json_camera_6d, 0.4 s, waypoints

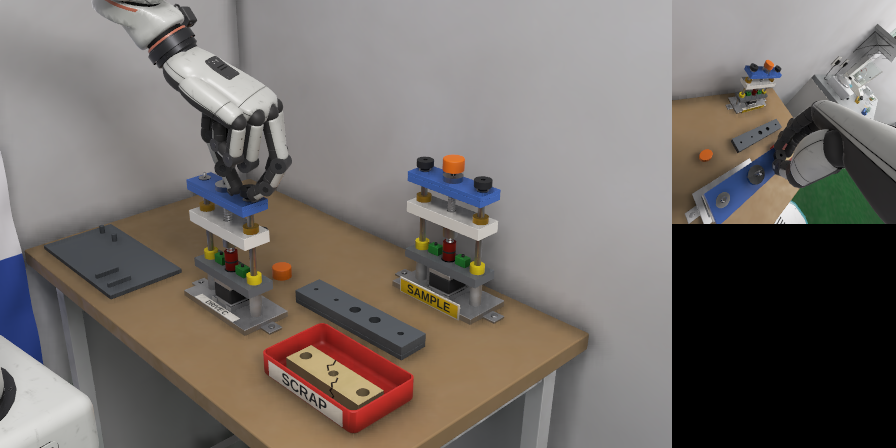R -124 -56 1144, 1 90 43, 95 13 -29, 14, tips 21 51 176, 34 86 178, 8 85 177, -15 61 80, -31 60 72. Base. Camera 651, -1 -91 -42
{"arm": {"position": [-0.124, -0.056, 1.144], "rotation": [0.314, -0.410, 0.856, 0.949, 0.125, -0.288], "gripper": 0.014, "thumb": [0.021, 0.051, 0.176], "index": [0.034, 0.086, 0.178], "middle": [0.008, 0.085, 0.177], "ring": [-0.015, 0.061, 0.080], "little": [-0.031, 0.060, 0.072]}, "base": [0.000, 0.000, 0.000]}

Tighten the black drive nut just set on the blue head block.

{"arm": {"position": [-0.122, -0.060, 1.147], "rotation": [0.932, -0.158, 0.325, 0.361, 0.390, -0.847], "gripper": 0.000, "thumb": [0.025, 0.073, 0.168], "index": [0.032, 0.075, 0.174], "middle": [0.008, 0.075, 0.172], "ring": [-0.015, 0.061, 0.079], "little": [-0.030, 0.059, 0.073]}, "base": [0.000, 0.000, 0.000]}
